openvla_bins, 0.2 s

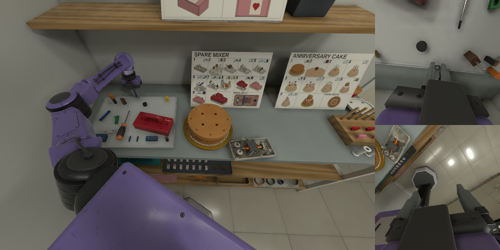R 424 132 212, 0 57 82, 86 42 -29, 94. L -308 -185 825, 0 57 82, -100 -6 4, 15. Base. Head 31 55. Camera 624, 0 -57 -82

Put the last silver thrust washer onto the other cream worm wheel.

128 128 128 128 128 128 255 147 123 99 128 127 126 0 128 128 128 128 128
